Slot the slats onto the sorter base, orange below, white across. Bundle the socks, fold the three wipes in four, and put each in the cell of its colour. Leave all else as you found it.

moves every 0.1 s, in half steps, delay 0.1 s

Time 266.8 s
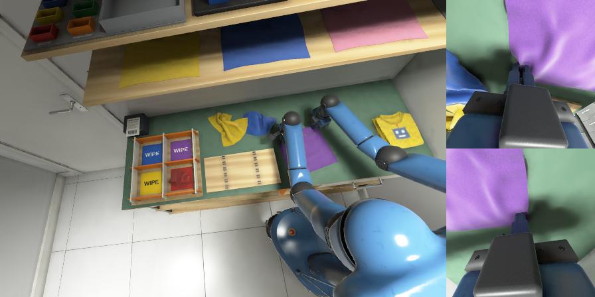C566 R595760382500600500460500592000e633695313 L552760364500600500525500403011e554711285

R503484494498500500527
R505486491
R506494485500500500540
R507498483500500500540
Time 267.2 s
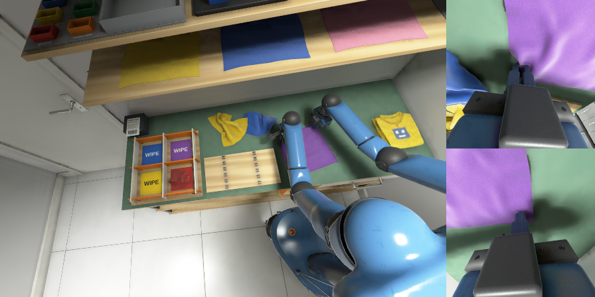C566 R596758381500600499460500592000e635697310 L552760364500600500525500403011e554711285

R506498485500500500540
R505500491500500500540
R500500498500500500540
hold
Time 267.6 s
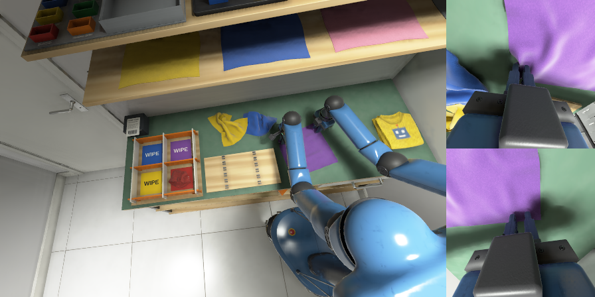C566 R597757378499600500460500592041e636700308 L552760364500600500525500403011e554711285

hold
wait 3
R500502502
R499502504
hold
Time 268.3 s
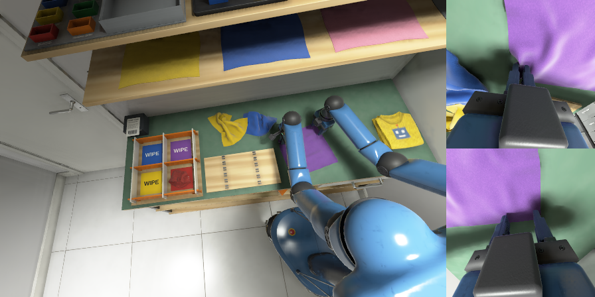C566 R597757378500600500460500592052e636699308 L552760364500600500525500403011e554711285

hold
hold
R498510500
R498516500
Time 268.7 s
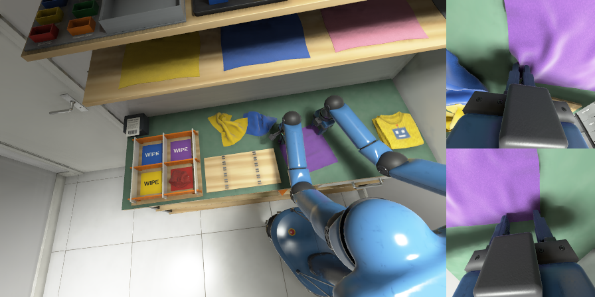C566 R597759378500600500460500592052e636699308 L552760364500600500525500403011e554711285

R498512500
hold
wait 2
R500502502
R500506502
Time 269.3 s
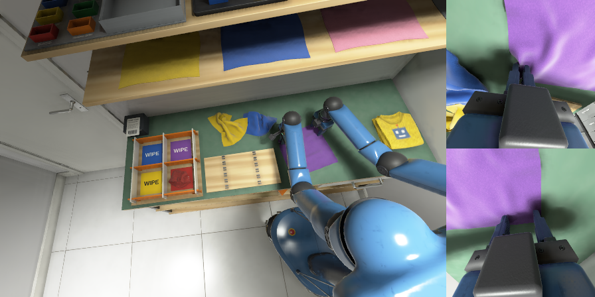C566 R597760378500600500460500592052e636699308 L552760364500600500525500403011e554711285

R500508502
R500508500
R500508500
hold
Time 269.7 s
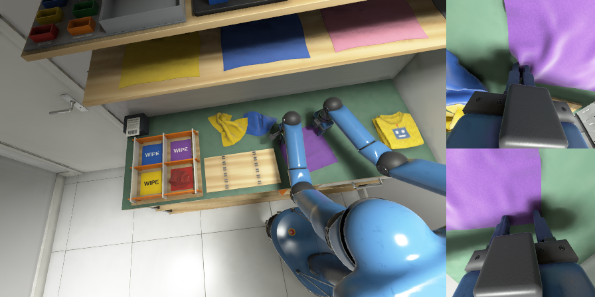C566 R597760378499600500460500592052e636699308 L552760364500600500525500403011e554711285

R500508500498500500497
hold
R500508500500500500500
hold
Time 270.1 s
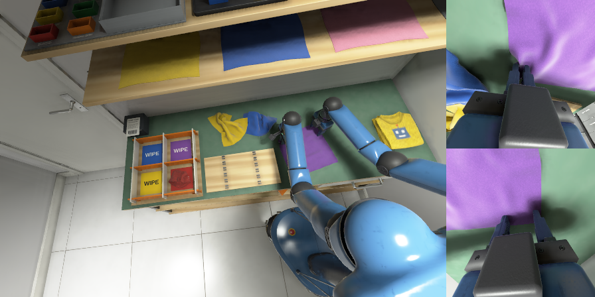C566 R597760378499600500460500592052e636699308 L552760364500600500525500403011e554711285

hold
hold
R500508500500500500496
hold
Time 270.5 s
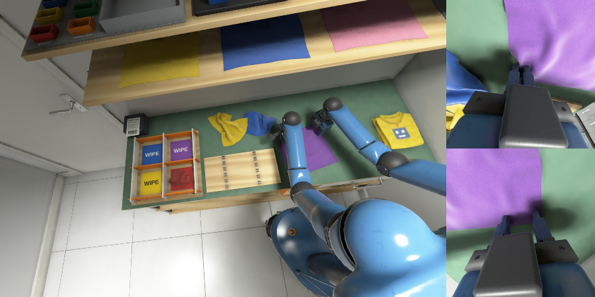C566 R597760378499600500460500592046e636699308 L552760364500600500525500403011e554711285

hold
hold
R500508500498500500496
hold
hold
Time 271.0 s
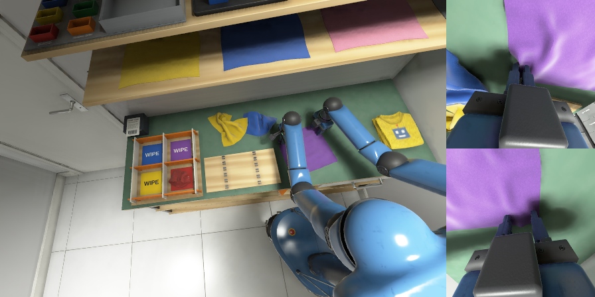C566 R597760378500600500460500592043e635699309 L552760364500600500525500403011e554711285

hold
R500508500500500500496
hold
hold
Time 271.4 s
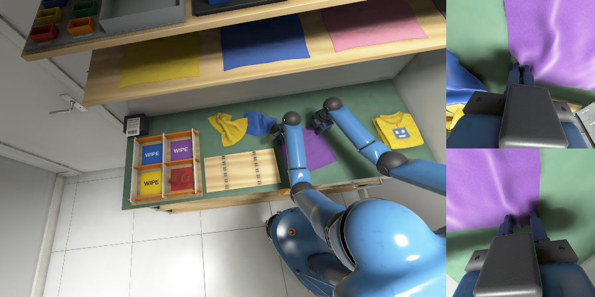C566 R597760378499600500460500592039e636699308 L552760364500600500525500403011e554711285

R500510500
R500510500498500500497
hold
R500508500
hold
